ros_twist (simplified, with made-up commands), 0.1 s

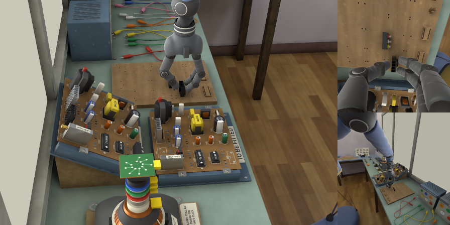R 737 -128 819, -1 0 -100, -96 -30 1, 17, tips 0 -20 176, 15 20 177, -15 19 178. Base. Camera 623 946 1591, 11 -76 -64, -99 -16 3

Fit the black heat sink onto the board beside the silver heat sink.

twist: {linear: {x: 0.000, y: 0.000, z: 0.000}, angular: {x: 0.00, y: 0.00, z: 0.00}}
gripper: {position: 0.010}
thumb: {thumb_x: 0.000, thumb_y: 0.000, thumb_z: 0.000}
index: {index_x: 0.000, index_y: -0.012, index_z: 0.007}
middle: {middle_x: 0.000, middle_y: -0.012, middle_z: 0.007}
cmd_vel: {linear: {x: 0.000, y: 0.000}, angular: {z: 0.00}}
